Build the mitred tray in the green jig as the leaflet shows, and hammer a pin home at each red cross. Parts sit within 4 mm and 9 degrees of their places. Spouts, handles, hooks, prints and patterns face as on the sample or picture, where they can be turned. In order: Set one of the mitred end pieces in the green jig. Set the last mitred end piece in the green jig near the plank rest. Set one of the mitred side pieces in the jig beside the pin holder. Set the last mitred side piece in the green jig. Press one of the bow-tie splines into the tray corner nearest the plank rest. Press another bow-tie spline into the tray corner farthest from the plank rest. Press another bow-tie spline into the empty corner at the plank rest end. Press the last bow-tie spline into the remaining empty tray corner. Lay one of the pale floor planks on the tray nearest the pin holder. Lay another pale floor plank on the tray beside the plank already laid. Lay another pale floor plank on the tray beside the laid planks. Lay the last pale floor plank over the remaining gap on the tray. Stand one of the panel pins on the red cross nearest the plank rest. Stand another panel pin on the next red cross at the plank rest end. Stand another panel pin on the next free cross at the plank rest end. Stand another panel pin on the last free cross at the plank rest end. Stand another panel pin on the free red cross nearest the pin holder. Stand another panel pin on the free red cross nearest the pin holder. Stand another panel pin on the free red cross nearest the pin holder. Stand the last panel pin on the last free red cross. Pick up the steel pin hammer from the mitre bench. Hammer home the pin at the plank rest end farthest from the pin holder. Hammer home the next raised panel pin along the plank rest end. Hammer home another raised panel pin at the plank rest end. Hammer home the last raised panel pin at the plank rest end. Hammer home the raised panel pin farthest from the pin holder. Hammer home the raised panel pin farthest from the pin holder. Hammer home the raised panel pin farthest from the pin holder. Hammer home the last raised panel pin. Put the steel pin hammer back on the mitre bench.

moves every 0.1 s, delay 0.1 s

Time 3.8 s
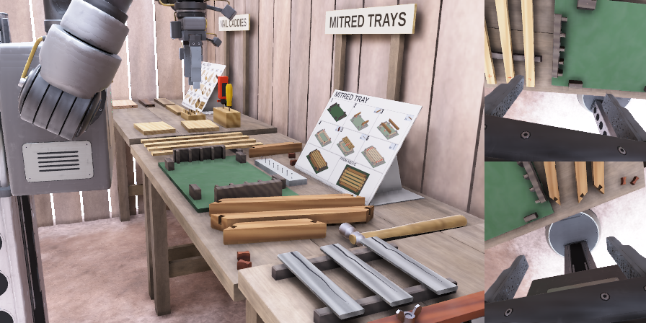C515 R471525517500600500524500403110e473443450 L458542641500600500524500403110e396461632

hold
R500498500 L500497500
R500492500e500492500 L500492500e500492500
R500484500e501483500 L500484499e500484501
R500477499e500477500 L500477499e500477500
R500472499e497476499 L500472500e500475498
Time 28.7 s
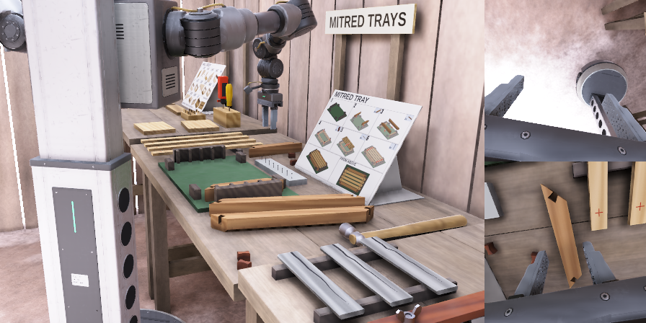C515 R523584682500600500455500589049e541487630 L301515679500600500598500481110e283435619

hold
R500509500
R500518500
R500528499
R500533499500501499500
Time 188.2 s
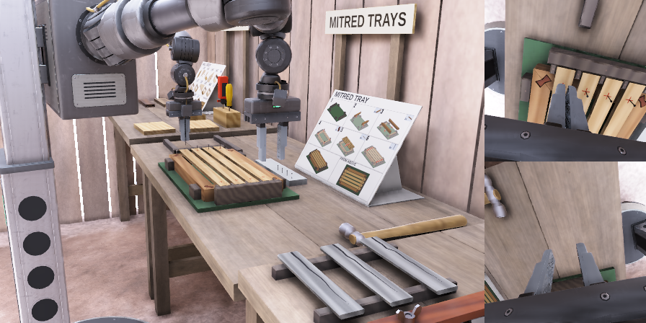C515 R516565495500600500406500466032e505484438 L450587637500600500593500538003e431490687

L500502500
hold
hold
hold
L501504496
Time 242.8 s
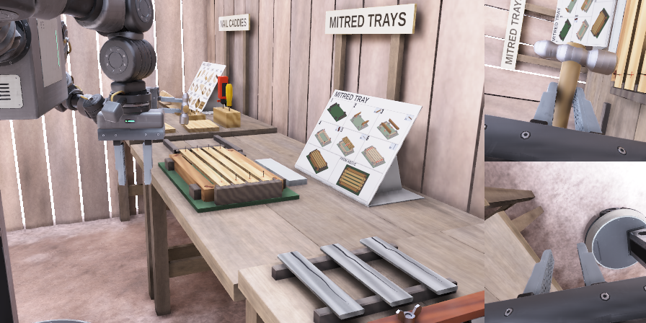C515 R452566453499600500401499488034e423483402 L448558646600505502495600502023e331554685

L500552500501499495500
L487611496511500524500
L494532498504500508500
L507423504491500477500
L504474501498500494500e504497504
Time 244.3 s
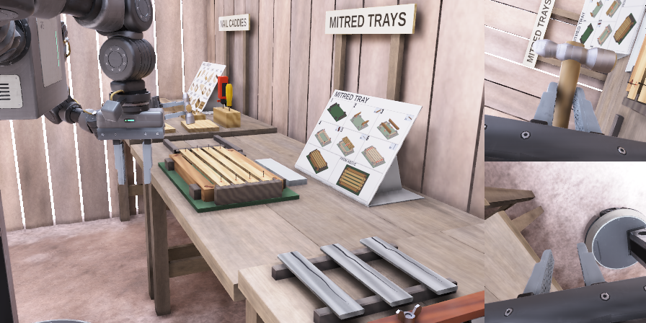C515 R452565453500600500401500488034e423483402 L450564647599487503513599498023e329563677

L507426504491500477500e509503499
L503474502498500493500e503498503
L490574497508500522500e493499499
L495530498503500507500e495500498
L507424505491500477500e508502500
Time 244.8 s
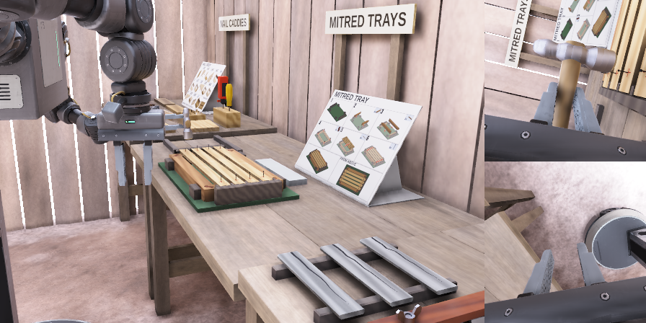C515 R452566452499600500401499488034e423483402 L448578646600500502500600503023e327563676

L503471502498500493500e503498503
L489572496509501523500e493496501
L488541495509501521500e494487509
L497442499500500501500e505478520
L502424499499500495500e509480521
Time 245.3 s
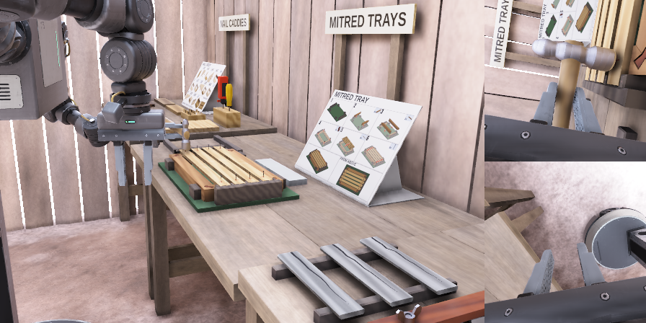C515 R452566453499600500401499488034e423483402 L447579646600504502496600504024e326562677

L502464498e505492508
L501493499
hold
hold
hold
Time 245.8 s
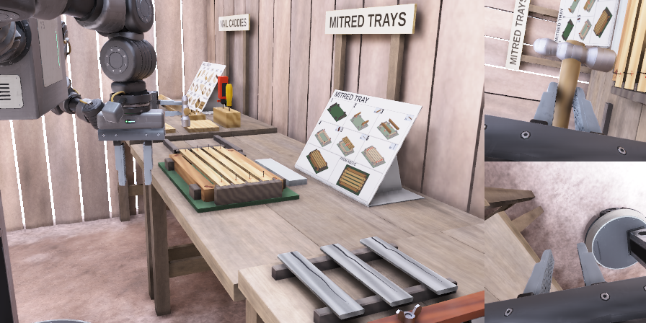C515 R452566453499600500401499488034e423483402 L448560646600501502499600504023e329557683

L505483501494500487500
L508483501491500480500
L500552499500500503500
L490612496510500528500
L495535499503500509500e496501498
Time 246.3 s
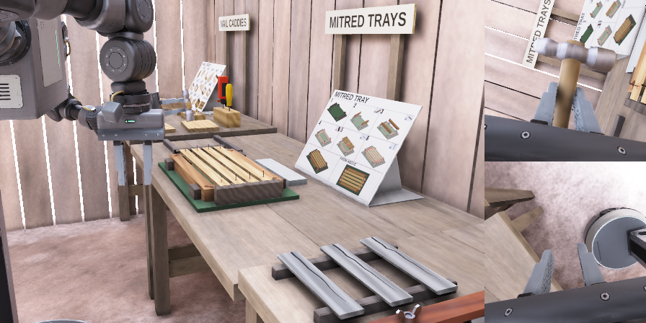C515 R452566453499600500401499488034e423483402 L450564646599490503510599498023e329562678

L506424504491500477500e507500502
L503473501499500494500e503496505
L491572496509500522500e496500498
L495529499503500507500e496501498
L506426505491500477500e506500502
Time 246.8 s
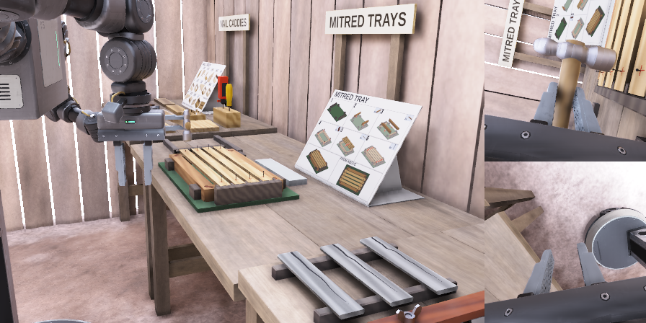C515 R452566452499600500401499488034e423483402 L448579645600505503495600504023e327562677

L503473502498500494500e502497504
L492572496508501522500e496500498
L495529498503501507500e496501498
L506423504491500476500e506500501
L502474502499500494500e503497503
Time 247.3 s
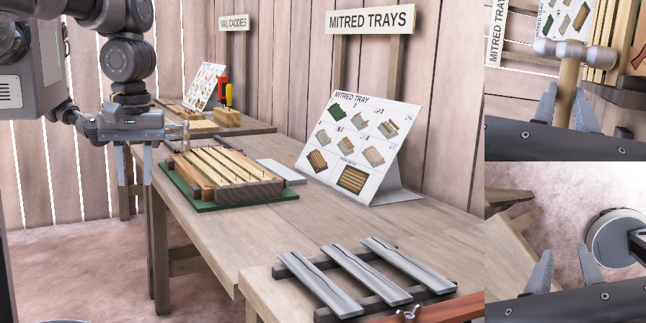C515 R452566452500600500401500488034e423483402 L448580646600503502497600502023e327563677

L491574497509500522500e496501498
L495528498503500507500e496502498
L506424504491500477500e506501501
L503474502498500494500e503496504
L492573497508500522500
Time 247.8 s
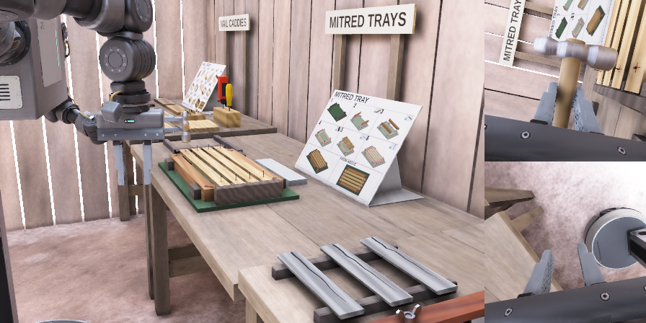C515 R452565453500600500401500488034e423483402 L449567647600491503509600498023e328562677

L496528498503500507500
L506423504491500477500
L503470502498500493500
L491569496509501522500e497497501
L489542496509500521500e498488510
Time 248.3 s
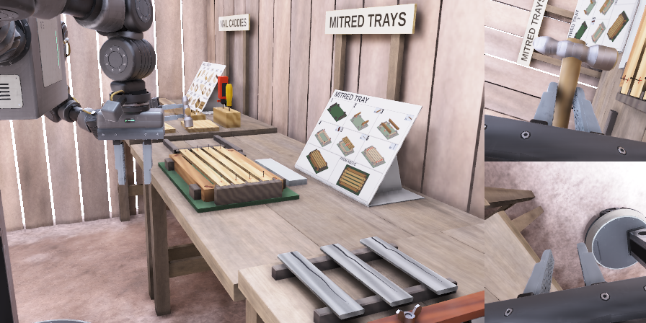C515 R452565453500600500401500488034e423483402 L449566647600491503509600498023e328562678

L497441500500500501500
L501427500499500496500
L501462498
L500493498
L500496500499500498500
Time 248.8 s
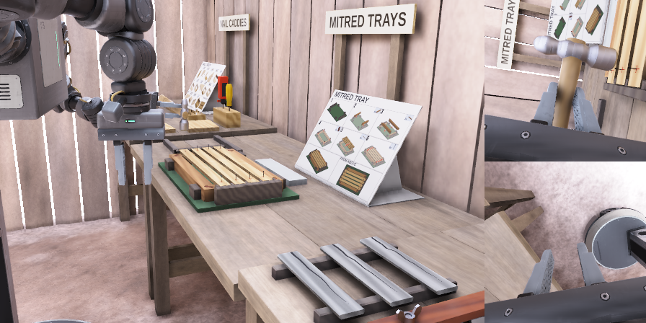C515 R452566453499600500401499488034e423483402 L447563646600507503493600504023e329555684

hold
hold
L525476509493500484500
L545468517489500475500
L532537513499500499500
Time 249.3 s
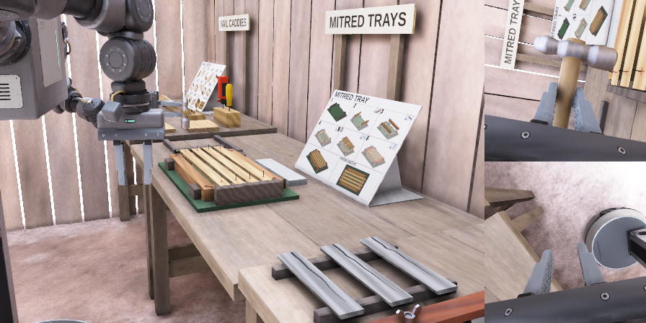C515 R452565453500600500401500488034e424483402 L450559647600499502501600500023e331557683

L502606502511500527500e500506494
L495535499503500509500e497500499
L505425504490500477500e508501501
L503473502498500494500e503497503
L491573496509500522500e494500498
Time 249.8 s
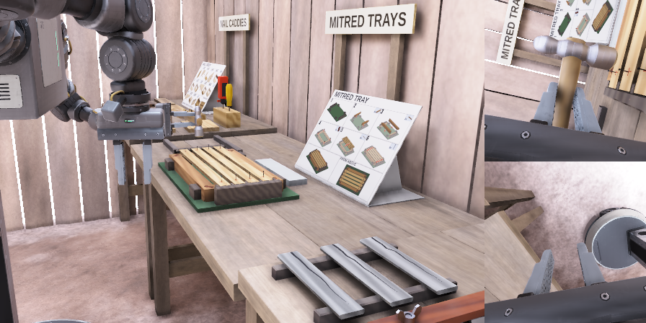C515 R452565453500600500401500488034e423483402 L459564651600492503508600496023e336562680

L495531498503500507500e496502498
L507426504491500477500e507502500
L503474502498501493500e502497503
L490573496509501522500e494499498
L495531498504500508500e495501498
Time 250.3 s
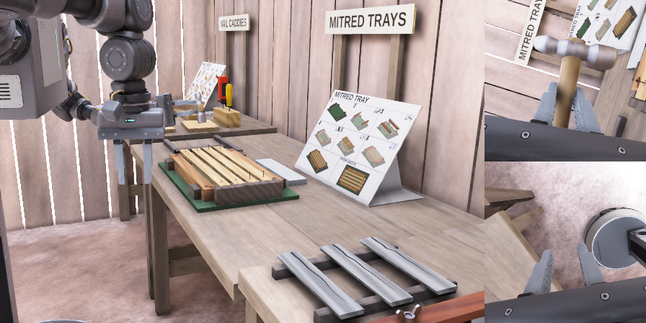C515 R452565453500600500401500488034e423483402 L459563651600492503508600497023e336562681

L508424505491500477500e508502500
L504472503498500493500e504498503
L490573496509500521500e495500499
L494530497503500507500e496501498
L507425504490500477500e507501500
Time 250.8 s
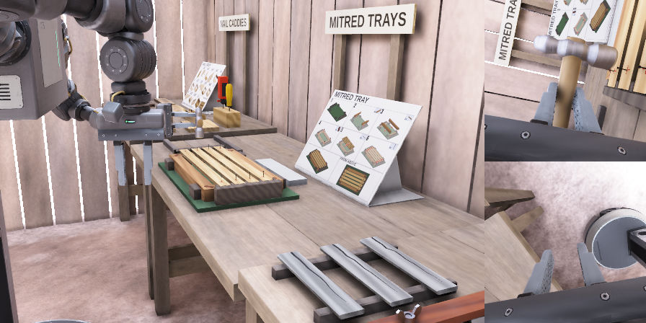C515 R452566452499600500401499488034e423483402 L458578651600505502495600503023e335562680

L503473503498500494500e502497503
L490572496509500522500e495500499
L495529498503500507500e496501498
L508423504490500477500e507501500
L503474503499500494500e502497503
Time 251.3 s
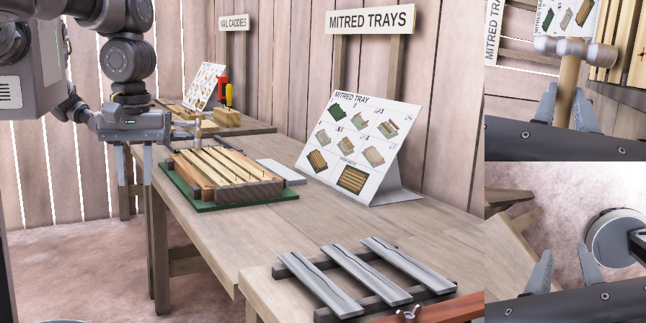C515 R452566453499600500401499488034e423483402 L457578651600503503497600501023e335563679

L490572496509501521500e495500499
L494530498503501507500e495501498
L508423505490500477500e507501500
L503474502499500494500e503497503
L490573496509500522500e496500498
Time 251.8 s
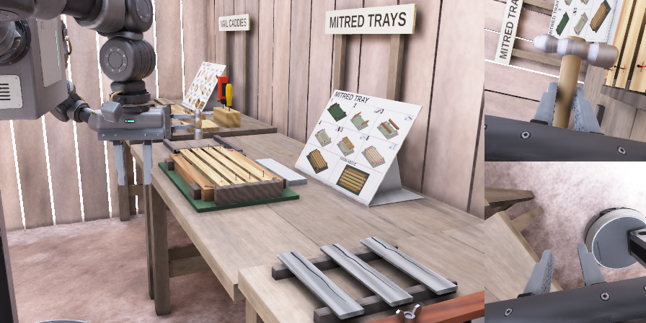C515 R452565453500600500401500488034e423483402 L459566652600492503508600497023e335562680

L494529497503500507500e496502498
L507425504490500477500e507501500
L503474503498500494500e503497503
L491572497509500521500e495500498
L495530498504500507500e496502498
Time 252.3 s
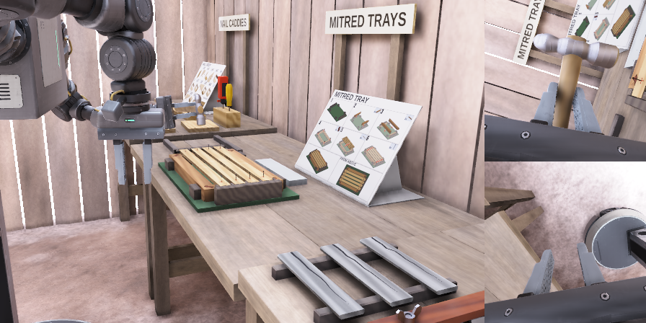C515 R452565453500600500401500488034e423483402 L459565652600492503508600497023e336562680

L507424504490500477500e507501500
L503474502498500494500e502497504
L490572496509501521500e495500498
L495530498504501507500e496501498
L508422504490500477500e507501500
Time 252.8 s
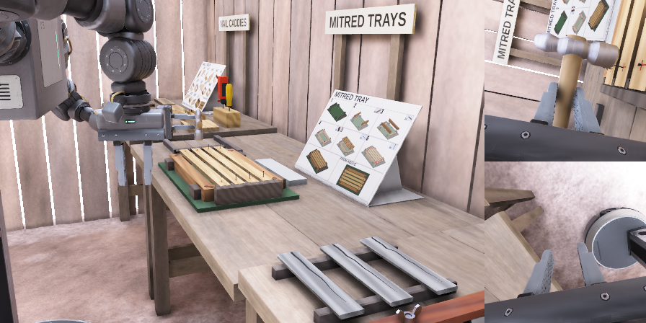C515 R452566452499600500401499488034e423483402 L457580651600505502494600503023e334562680

L504470502498500493500e503497503
L489570496509500523500e496497501
L488543495509500522500e496488510
L497442499500500501500e505474521
L502427499499501495500e507475521
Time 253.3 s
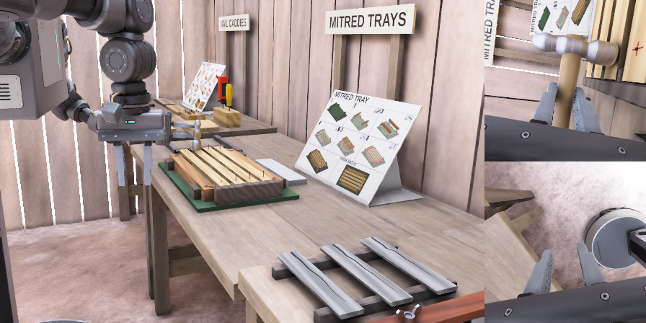C515 R452566452499600500401499488034e423483402 L456580651599510503490599503023e334561681

L501462498e504488509
L500493499e499500500
Le500501498
hold
hold
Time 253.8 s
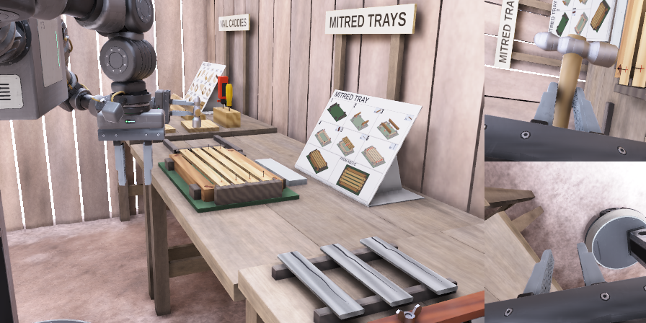C515 R452566453499600500401499488034e423483402 L457562651600506502494600503023e336554686

L507483502493500484500e502517488
L511483504489500476500e504530477
L501551501499499499500e496523480
L488610496512499526500e492510489
L494534498504500508500e496502498
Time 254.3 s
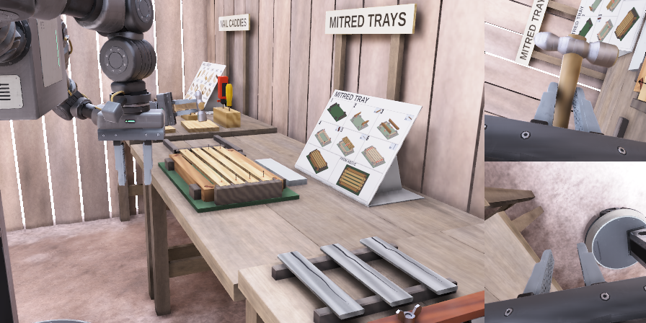C515 R452566453499600500401499488034e423483402 L460565652600492503508600496023e336562681

L507425504490501478500e506500502
L503473501498500495500e502496504
L490571496510500522500e496500498
L494530498504500507500e496501498
L508423505489500476500e507500501
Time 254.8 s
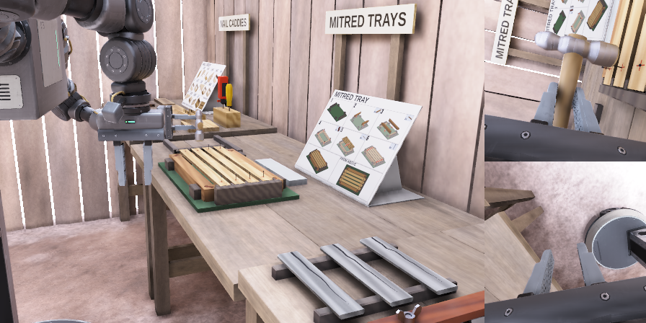C515 R452566452499600500401499488034e423483402 L458580651600507503493600503023e335562680

L504470502497500493500
L490570496510501523500
L487543496510501522500
L496441501500500501500
L501426500499500496500
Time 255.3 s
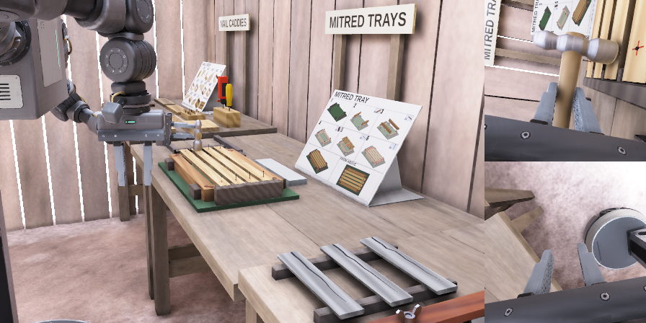C515 R452566452499600500401499488034e423483402 L456581651600509503491600503023e334561680

L501463498
L500492498
L500496500
hold
hold
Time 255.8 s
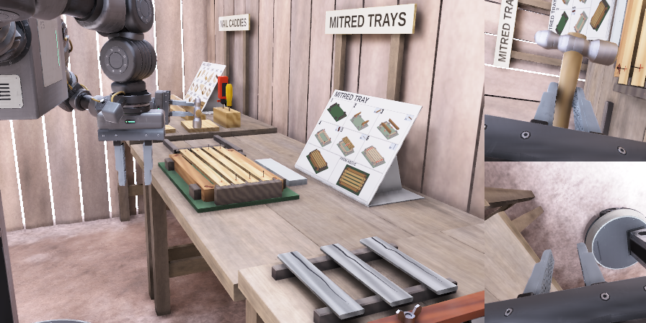C515 R452566453499600500401499488034e423483402 L457562651600507503493600503023e336554686

L526475510495500487500
L546467519492500481500e532517493
L529536513502500503500e520512494
L496605499512500527500e499507495
L493533498503501508500e496502498
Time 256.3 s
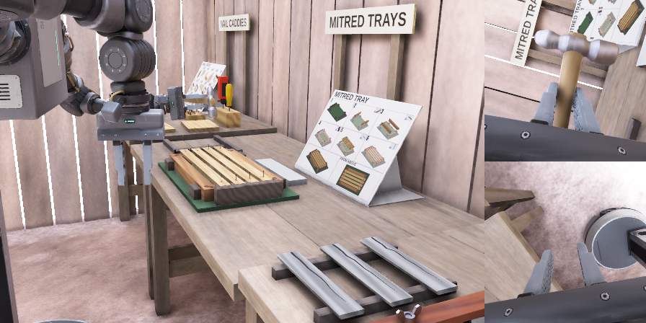C515 R452566453499600500401499488034e423483402 L469561657600497503503600499023e344558685

L508426505489500478500e507500501
L504473502499500494500e503495504
L489573494510500521500e495502497
L495530498503501507500e495502497
L510425507489500477500e507500501
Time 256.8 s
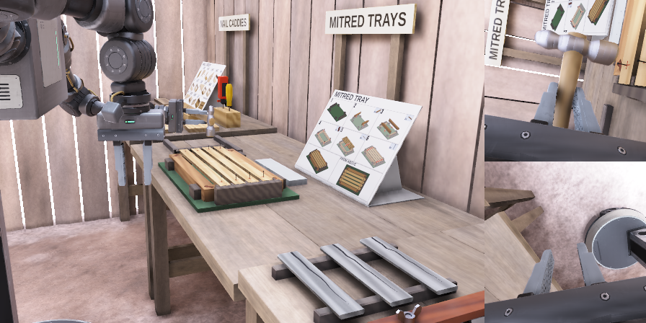C515 R452566452499600500401499488034e423483402 L466577655599511503489599506023e342559684

L503473503498500494500e503496504
L487572493510500521500e495502498
L494529496504501507500
L511426506490500477500
L505473504498500494500
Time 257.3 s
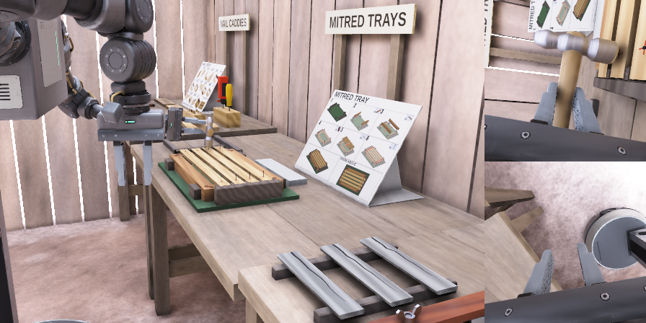C515 R452566452499600500401499488034e423483402 L466577655600509503491600504023e342560683

L487574494509500522500
L493529497503501507500e495501499
L510423506489500477500e508498502
L505473503498500494500e504495504
L488571494510500521500e495502497
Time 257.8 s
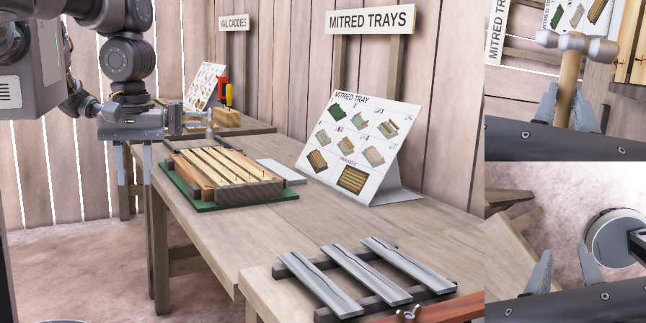C515 R452565453500600500401499488034e423483402 L468565657600498503502600499023e343559684

L493531497504501507500e495502498
L510425506489500477500e506500501
L504473503498500494500e503496504
L487573494510500522500e495502498
L493530497503501507500e495502498
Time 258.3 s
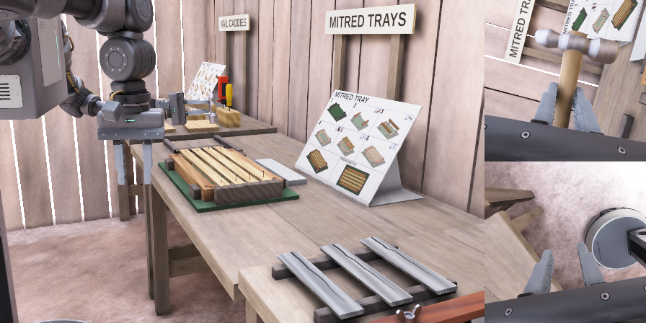C515 R452565453500600500401500488034e423483402 L469564658600498503502600499023e344559684

L510424506489500477500e507499501
L504473503498500493500e503496503
L488572494510500521500e495502497
L494531497503501507500e495502498
L510424506489500478500e506499501
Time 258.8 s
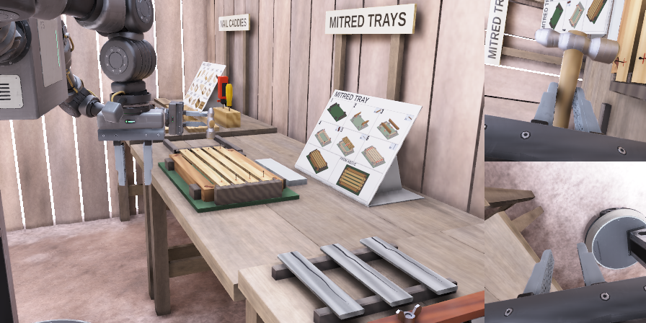C515 R452566452499600500401499488034e423483402 L466579656599511503489599506023e342560683

L504473503498500494500e503496504
L487571494510500521500e495502498
L494530497503501507500e496503497
L511424506489500477500e506499501
L504474503497500493500e503497503
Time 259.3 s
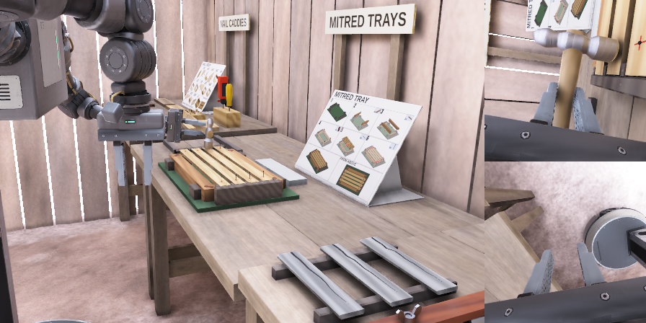C515 R452566452500600500401500488034e423483402 L466579656600510503490599504023e341560683

L487571494509500521500e495502498
L493530497503501507500e495502498
L511423506489500477500e507499501
L505470503498500493500e503497503
L487570494511500522500e495500499
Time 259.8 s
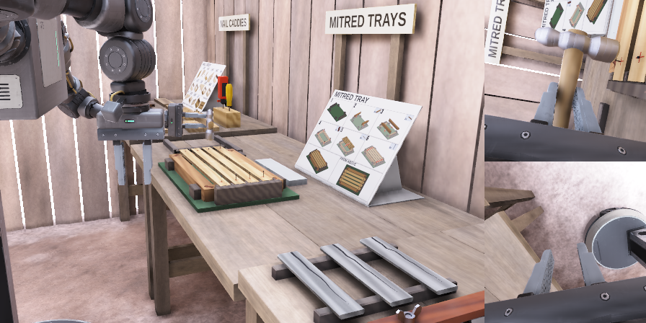C515 R452565453500600500401500488034e423483402 L468567658600497503503600499023e343559684

L484542492510501521500e495488508
L496440498499500500500e504469522
L502425500498501496500
L502462499
hold
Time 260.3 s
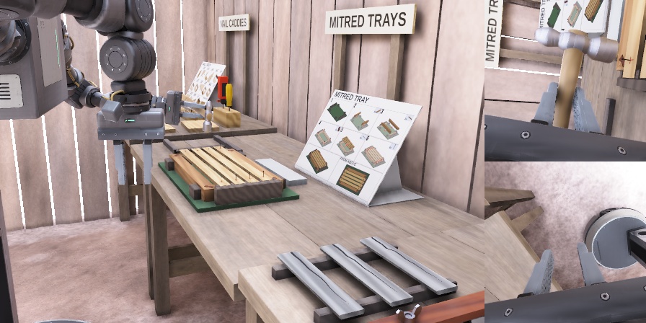C515 R452565453500600500401499488034e424483402 L465563657599512503487599505023e343550690

hold
hold
hold
L509483503493500484500
L514483505489500475500
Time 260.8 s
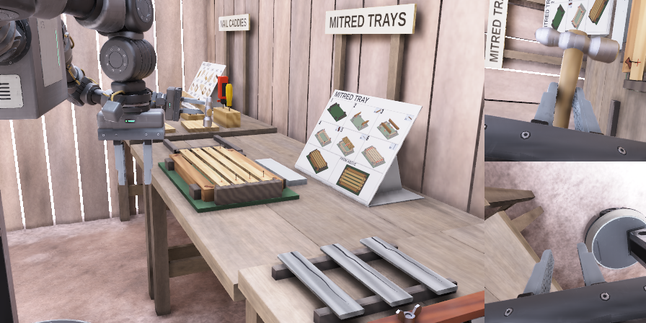C515 R452565453499600500401499488034e423483402 L465561656599512502488599505023e343550690

L500552501500499499500
L484610495512499526500
L492535497503500509500e496503497
L510423505489500477500e508498503
L504474502498500494500e503496504
